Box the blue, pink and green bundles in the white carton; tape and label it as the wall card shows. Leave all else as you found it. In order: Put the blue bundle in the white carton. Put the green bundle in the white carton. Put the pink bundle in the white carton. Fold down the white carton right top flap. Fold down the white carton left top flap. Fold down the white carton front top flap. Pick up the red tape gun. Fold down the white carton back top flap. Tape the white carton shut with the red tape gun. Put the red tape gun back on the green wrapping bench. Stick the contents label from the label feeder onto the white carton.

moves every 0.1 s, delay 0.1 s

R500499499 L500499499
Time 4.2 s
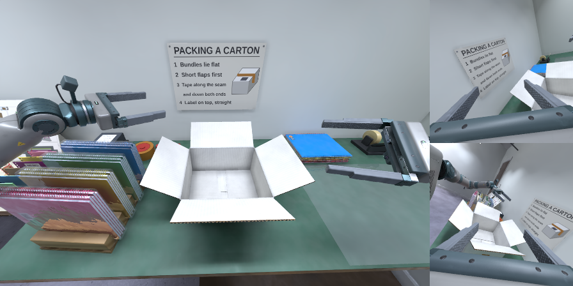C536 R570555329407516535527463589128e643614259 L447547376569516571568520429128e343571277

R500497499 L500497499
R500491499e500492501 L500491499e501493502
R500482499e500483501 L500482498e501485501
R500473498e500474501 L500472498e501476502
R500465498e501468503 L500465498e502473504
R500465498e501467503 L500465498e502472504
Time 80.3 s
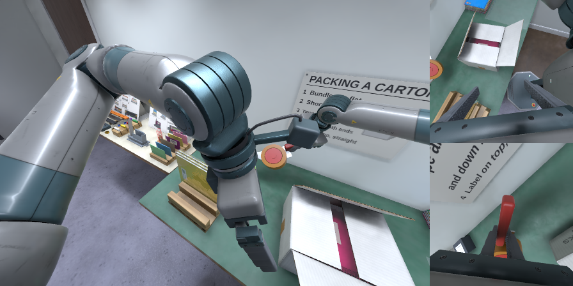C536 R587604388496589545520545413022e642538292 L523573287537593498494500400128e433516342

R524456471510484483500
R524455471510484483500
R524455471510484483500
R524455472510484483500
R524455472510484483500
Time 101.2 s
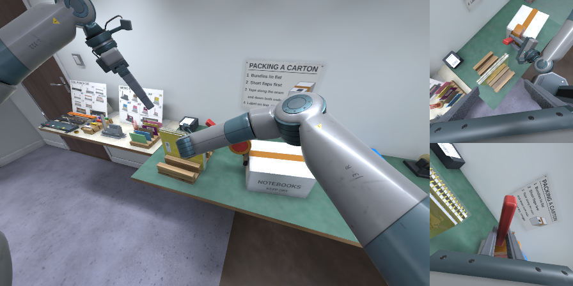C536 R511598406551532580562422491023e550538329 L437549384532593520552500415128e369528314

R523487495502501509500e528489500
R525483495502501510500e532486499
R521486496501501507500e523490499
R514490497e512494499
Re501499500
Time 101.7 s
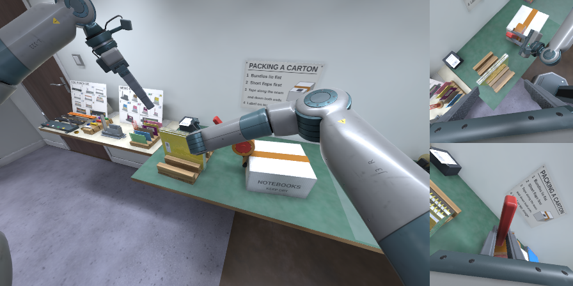C536 R517595405545537581574433490023e561535329 L437549384532593520552500415128e369528314

hold
hold
hold
R495497500
R486496501500502497500
R487493500499505501500
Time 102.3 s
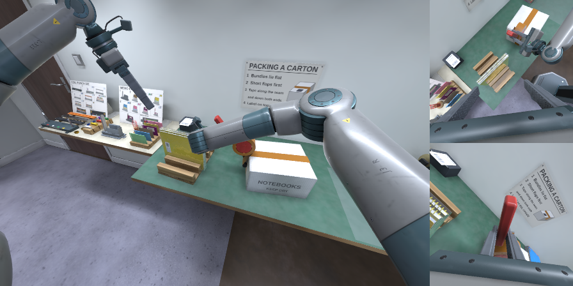C536 R518595405545538581574434490023e563535329 L437549384532593520552500415128e369529314

R492489497500509507500
R504487494499513512500
R514486492500516515500
R520486491499517516500e508495499
R523486490499518517500e509486497
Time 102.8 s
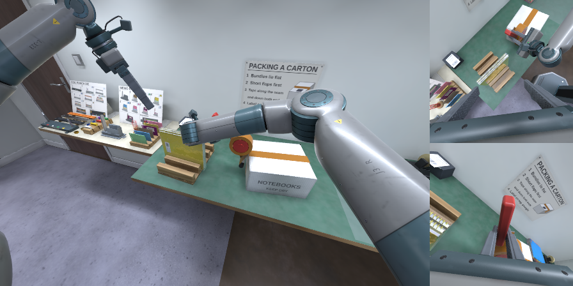C536 R516592405551543574578441481022e559536329 L437549384532593520552500415128e369529314

R522487490499518518500e510485497
R522487489499519518500e514489497
R523489489499519518500e517491497
R524492489499519518500e517488496
R525494489499519518500e518488496
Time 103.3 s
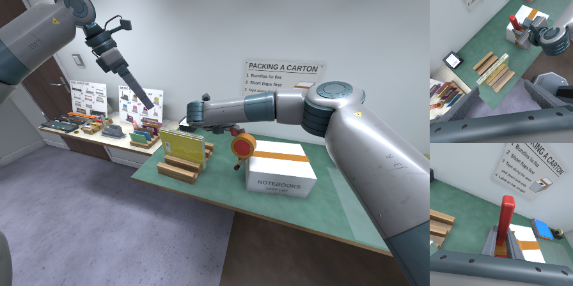C536 R524588402555558560584461462022e564531329 L437549384532593520552500415128e369528314

R524495489499519518500e521493496
R524496488499519518500e524499497
R524497488499518518500e524496496
R524497488499519518500e525492494
R524497489499519518500e526492493
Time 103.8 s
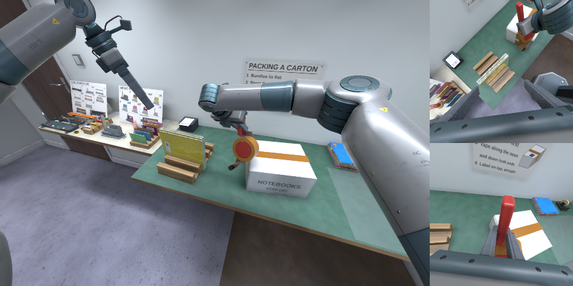C536 R533587398552572546579481442022e573528327 L437549384532593520552500415128e368529314

R523496488498519519500e528498494
R523496489498519519500e530502494
R523496489498518519500e531505494
R523497489499518519500e532508494
R523497489499519519500e533508492
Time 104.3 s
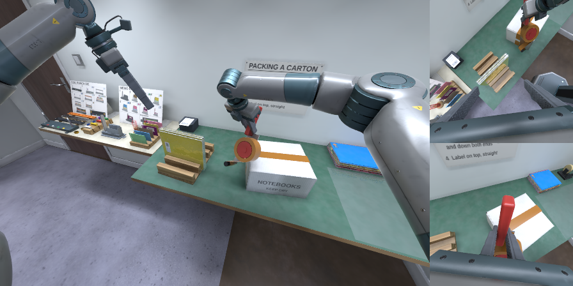C536 R541586395542585533565498424022e585526325 L437549384532593520552500415128e368529314

R522497489499519519500e532508492
R522497489498519519500
R522497490498518519500
R522497490498518519500
R522497490499519519500
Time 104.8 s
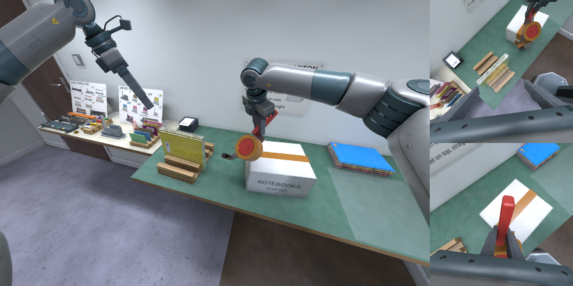C536 R549586391526594523543510410022e598529321 L437549384532593520552500415128e368529314

R521497490499519519500
R521498490498519520500
R522498491498518520500
R522499491499518520500
R522500491499519520500
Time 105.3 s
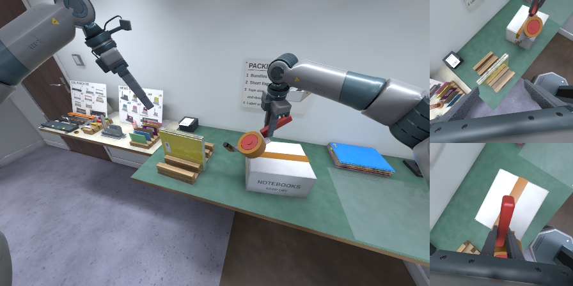C536 R557586388506598517516516403022e612533316 L436549384532593520552500415128e368529314

R521500491499519520500
R521500492498519520500
R521500492498518520500
R521500493499518520500
R521500493499518520500
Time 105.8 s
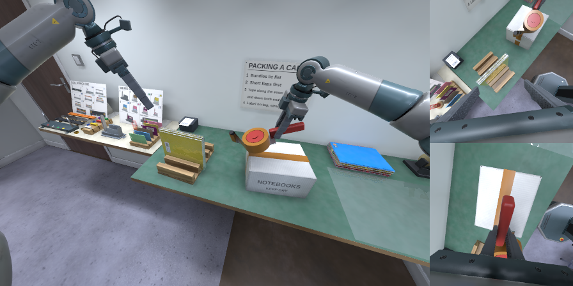C536 R565587386486598517488515402022e626540308 L436549385532593520552500415128e368529314

R521500493499519520500
R522500492499519520500
R522500493499519520500
R521500494499518519500
R515499495499513514500
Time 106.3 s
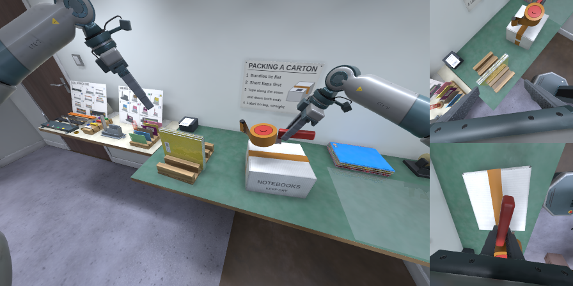C536 R573588384466592521461507408022e638547298 L436549385532593520552500415128e368529314

hold
R503498498500503505500
hold
R500498499
R500498498501500502500
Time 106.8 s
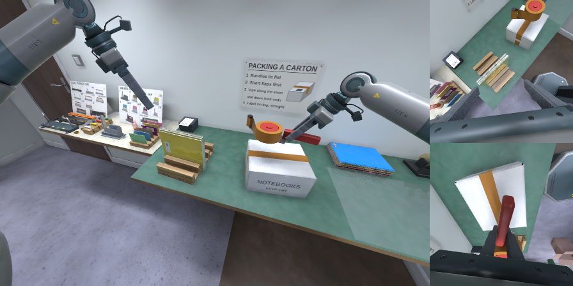C536 R577588383458587524450500413022e643551293 L436549385532593520552500415128e368529314

R501497498501500502500
hold
hold
B505502503
B513506508
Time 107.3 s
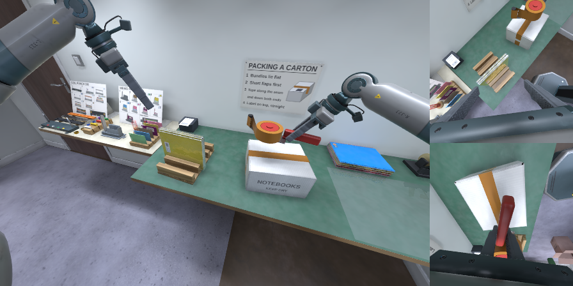C536 R577588383457587525450500413022e643551293 L436549385532593520552500415128e368529314

B523510514
B531515520
B539519525
B545522529
B550523532
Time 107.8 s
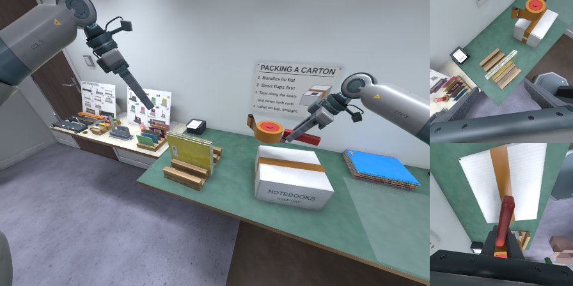C536 R577588384457587525450500413022e642551293 L436549385531593520552501415128e367529315

B552525534
B553525534
B552525533
B550524532
R500497497501500502500 B545522529
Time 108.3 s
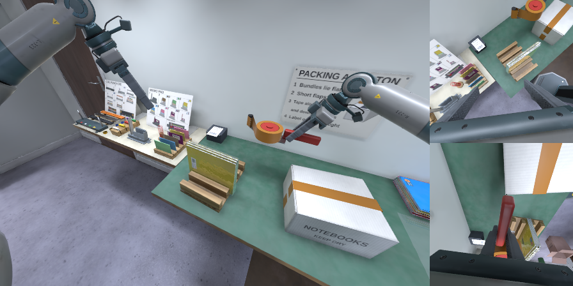C536 R577588383457587525450500413022e643551292 L436549385532593520552500415128e368529314

B539518525
B532515520
B523511515
R501497497 B513506509
hold
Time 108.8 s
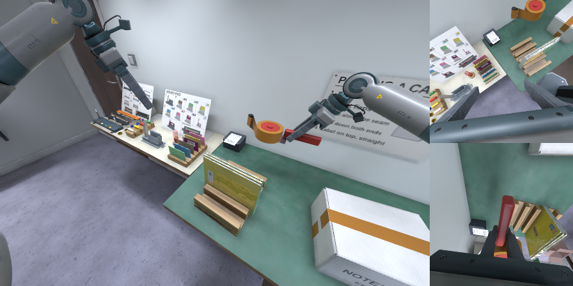C536 R577588382457587525450500413022e644551291 L436549384532593520552500415128e368528313

hold
hold
hold
hold
R499499501
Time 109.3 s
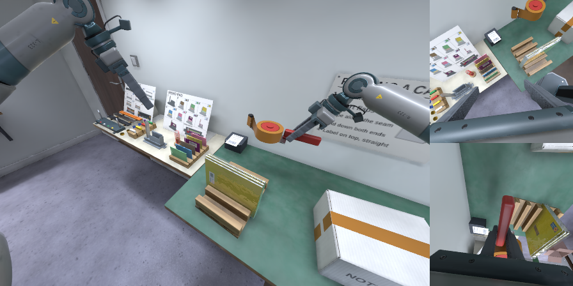C536 R577588383457586525450500413022e643551293 L436548385532593520552501415128e367529315

hold
hold
R506517507
R511538518
R515558527
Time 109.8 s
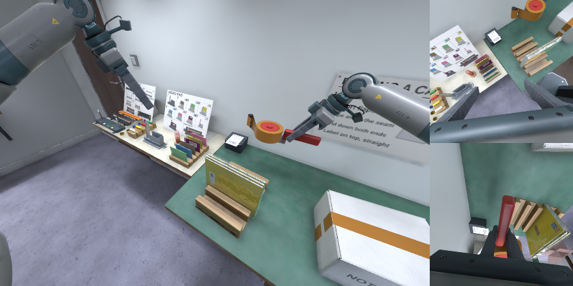C536 R577588383457586525450500413022e643552292 L436548385532593520552500415128e368529314

R517565531
R518566531
R518565531 L500499498
R518565531
R518565531
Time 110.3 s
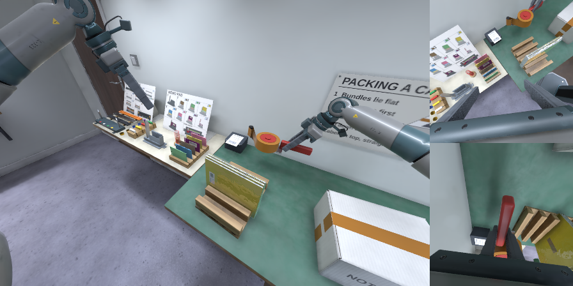C536 R583612395456586524450499413022e639563297 L436549385532593520552500415128e368529314

R518566531
R518565530
R515561526
R512556520
R508548512
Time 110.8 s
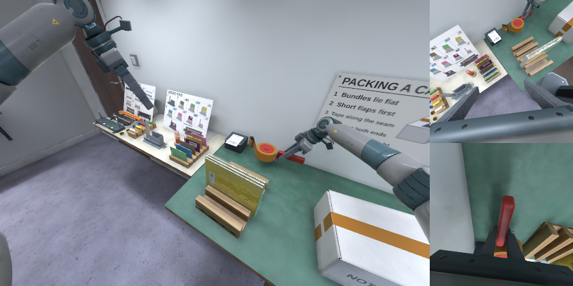C536 R590638407456586524451499413022e627574305 L436549385532593520552500415128e368529314

R504540506
R502527501
R500515499500501500528
hold
hold
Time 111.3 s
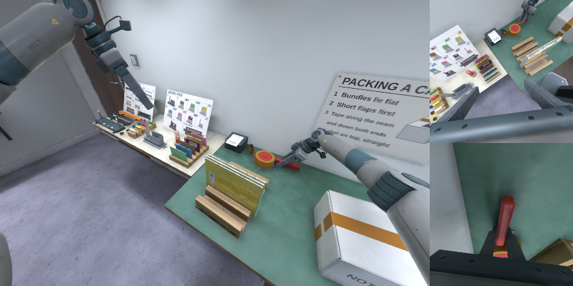C536 R592653411456586525450500413039e620581309 L436549384532593520552500415128e368529314

R500501498500500500500
hold
hold
hold
hold
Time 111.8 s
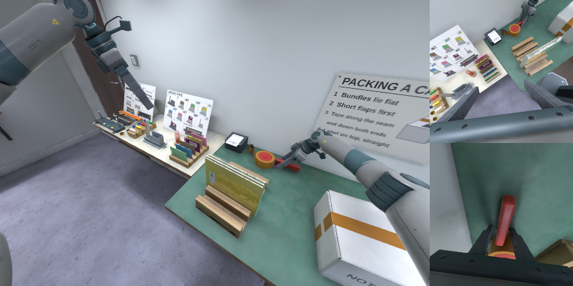C536 R592654411456586525450500414050e619582309 L436549385532593520552500415128e368529314

hold
hold
R501499498
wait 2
R505477495 L515513507505504502460
R510455492501499499500 L529527516509509504460
R515440485502496498500 L543539523513512505460
R518441477504492497500 L548543526514514506473
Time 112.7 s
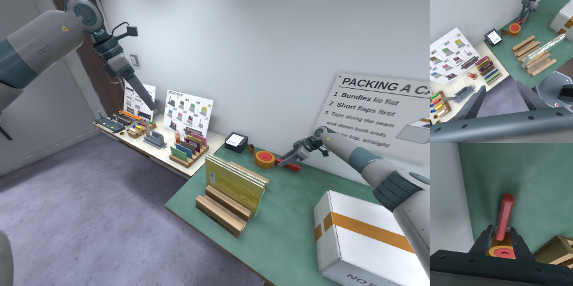C536 R594647410457587525450501413050e622579308 L441553388531592523548506413088e369530315

R520451466506485496500 L550545526515514506500
R522459457509478494500 L550546526515515506500
R523466451511474493500 L550546527516515506500
R524470448512471492500 L550545527516515506500
R524471447512471492500 L550545527516515506500e526520522
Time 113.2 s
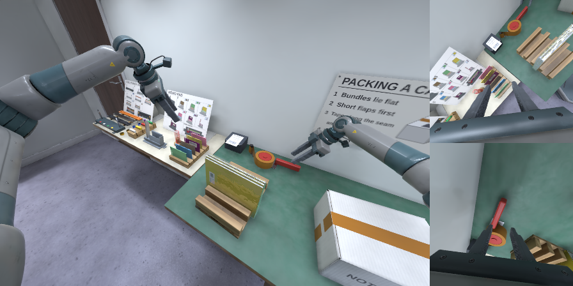C536 R602630397458587525471513405050e638571296 L459571399528589535529526408060e376537324

R524472447511470492500 L550545527516514505500
R523471447511470492500 L550545527516515505500
R523471447511470492500 L549545527516514505500
R523471447512470492500 L549545527516515506500
R524472447512471492500 L549546527516514506500
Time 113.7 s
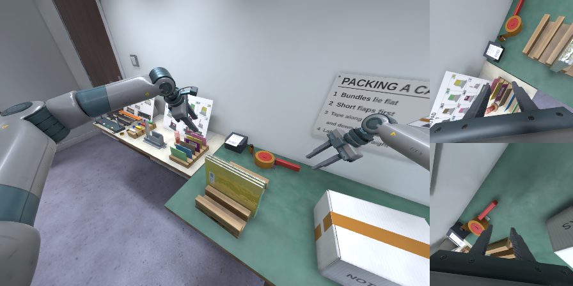C536 R611619377459588523511529405050e652567279 L478588410529584546509546412060e386544332

R525475447512471492500 L550545527516515506500
R525478446512471491500 L550545527516514506500
R525482445512470491500 L550545527516515506500
R525485444512470491500 L550545527516514505500e541530515
R525489444511471492500 L549545527516514505500e543529514
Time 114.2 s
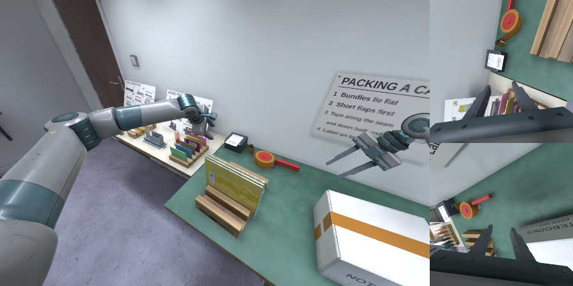C536 R621611357460589522548541422050e661563261 L497606421532576556488562423060e399555340

R525492443511471492500 L549544527516514505500
R526494443511471492500 L549545526516515506500
R526494442512471491500 L547542525516514506500
R526494442512471491500 L534531518512510504500
R526493442512471491500 L519518511
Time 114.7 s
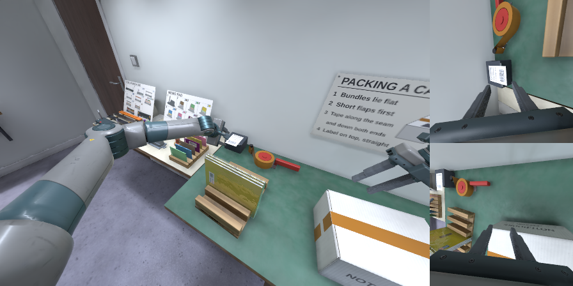C536 R631608336462590521577543454050e666559240 L516623431538567564469574441060e415566345

R526493443512471491500
R525493443512471492500
R525494443512471492500
R526494443512471492500
R526495443512471491500
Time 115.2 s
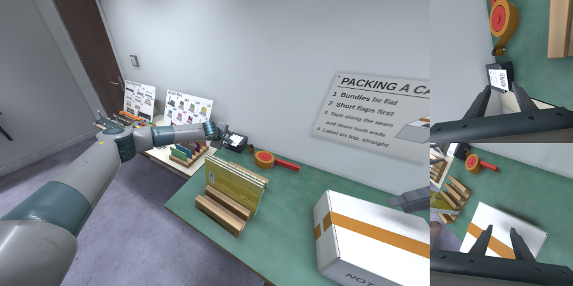C536 R642606315464591523592538493050e667553217 L519626433540564565467576445060e420570345

R526494443512471491500e490485448
R526494443512471491500
R526494443512471491500
R526494443512471491500
R525494443512471491500
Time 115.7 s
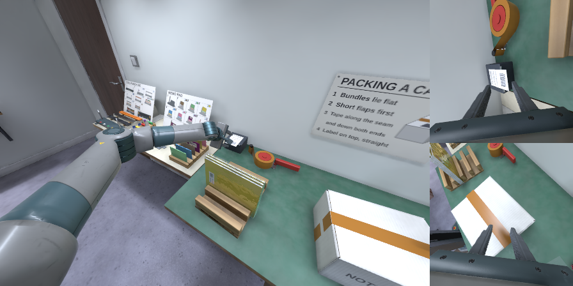C536 R653605294466591524591525534050e663546195 L519626434540564565467577445060e420570346

R525494443511471491500
R525494443512471491500e481498458
R526494443511471491500
R525494446511472492500
R518496460508479494500
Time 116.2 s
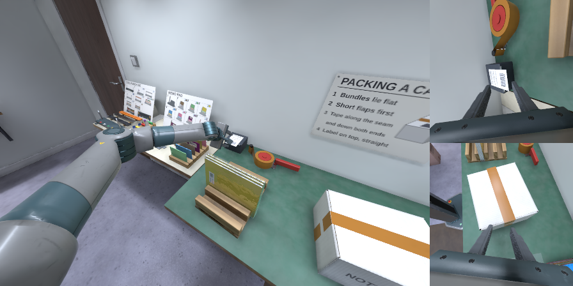C536 R663603273467591526573507568050e656543177 L519627434540564565467577445060e420570346

R509498476 L499499499
hold
hold
hold
hold
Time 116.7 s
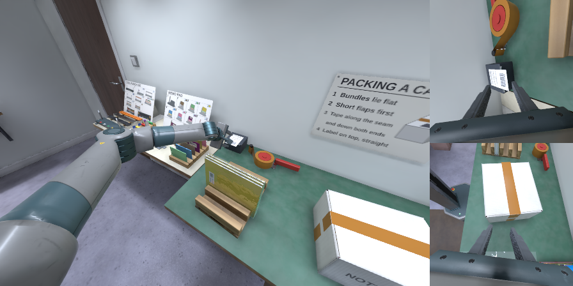C536 R667602265467590526562500578050e653544170 L519627434540564565467576445060e420570346

hold
R499498499
L498499499
R498498500 L496499500
R498498500
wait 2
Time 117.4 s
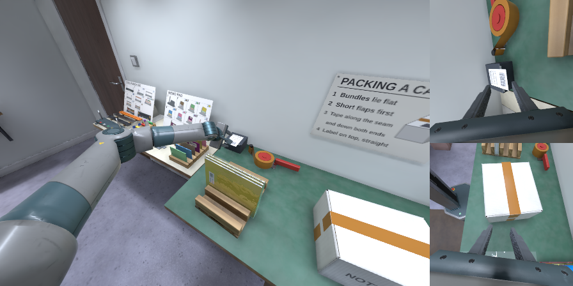C536 R667602265467591526562500578050e653544170 L519627434540564565467577445060e420570346

hold
L503504505
L508509511
L512514515500501500500
L513516517
L511516517
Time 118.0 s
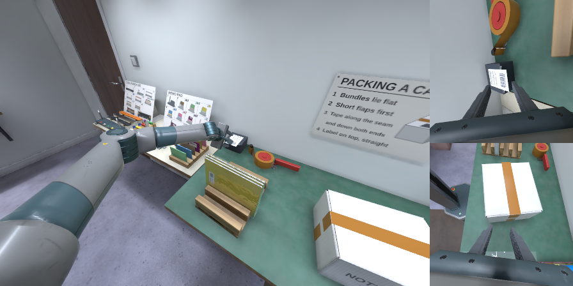C536 R667602265467591526562500578050e653544171 L521629436540565565467576445060e423571346

L510515516
L506511512
hold
hold
hold
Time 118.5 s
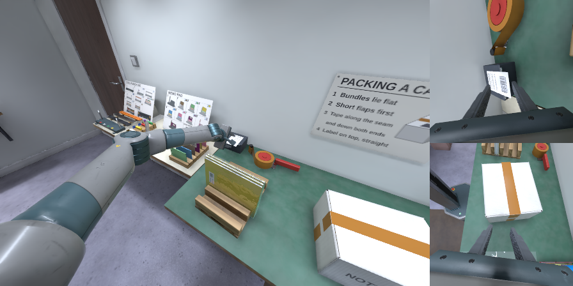C536 R667602265467591526562500578050e652544170 L524634442540565565466576445060e431574347

hold
L499499499500500500460
L499499499500500500460
L499498499501500500460
L501497503501500500479
